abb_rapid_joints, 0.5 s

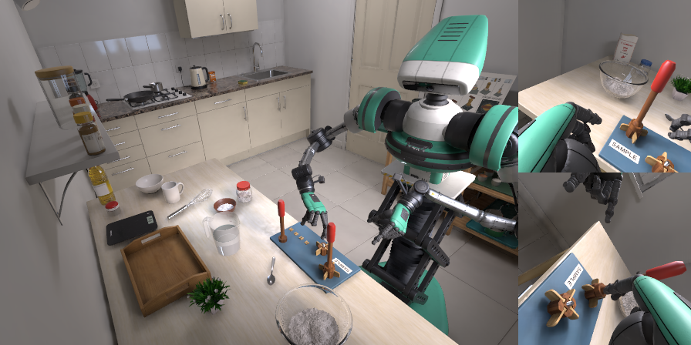R joints 22 54 -31 111 82 -53 -67, 459 -156 116, 37 9 -92, 4 99 11, 96, tips 15 -12 123, 24 105 125, 6 105 126, -10 40 66, -21 39 59. L joints 3 34 -65 137 -41 -80 129, 332 9 137, 52 -57 -64, -74 -67 -1, 72, tips 15 12 123, 16 -105 124, 6 -44 74, -10 -40 66, -22 -39 60. Torso joints 292. Base. Camera 1086 430 855, -49 -72 -49, -79 60 -8
T_ROB_R: MoveAbsJ [22.2,53.6,-31.4,110.6,81.7,-53.1,-67.1], vmax, fine, tool0;
T_ROB_R: g_MoveTo 96.0;
T_ROB_R: Set_thumb [14.7,-11.5,123.2];
T_ROB_R: Set_index [23.8,105.1,124.5];
T_ROB_R: Set_middle [5.9,105.2,125.7];
T_ROB_R: Set_ring [-9.6,40.1,65.8];
T_ROB_R: Set_little [-21.0,39.0,59.2];
T_ROB_L: MoveAbsJ [3.5,34.3,-64.6,136.6,-41.3,-79.7,129.4], vmax, fine, tool0;
T_ROB_L: g_MoveTo 71.9;
T_ROB_L: Set_thumb [15.1,12.3,123.0];
T_ROB_L: Set_index [15.6,-105.5,123.8];
T_ROB_L: Set_middle [6.1,-43.6,74.3];
T_ROB_L: Set_ring [-9.8,-40.2,65.8];
T_ROB_L: Set_little [-21.5,-39.3,59.9];
Set_torso [291.9];
Set_base [0.0,0.0,0.0];

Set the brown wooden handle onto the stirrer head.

T_ROB_R: MoveAbsJ [26.2,57.8,-28.0,108.8,90.6,-62.7,-66.8], vmax, fine, tool0;
T_ROB_R: g_MoveTo 68.4;
T_ROB_R: Set_thumb [14.8,8.2,124.4];
T_ROB_R: Set_index [23.7,88.0,125.6];
T_ROB_R: Set_middle [5.8,88.6,125.6];
T_ROB_R: Set_ring [-9.6,40.2,65.9];
T_ROB_R: Set_little [-20.8,39.1,59.2];
T_ROB_L: MoveAbsJ [9.4,22.4,-64.4,124.0,-38.9,-79.1,127.1], vmax, fine, tool0;
T_ROB_L: g_MoveTo 49.1;
T_ROB_L: Set_thumb [15.2,-5.6,124.1];
T_ROB_L: Set_index [14.9,-87.9,125.0];
T_ROB_L: Set_middle [6.2,-43.5,74.8];
T_ROB_L: Set_ring [-10.3,-39.8,65.7];
T_ROB_L: Set_little [-20.6,-38.8,60.4];
Set_torso [292.9];
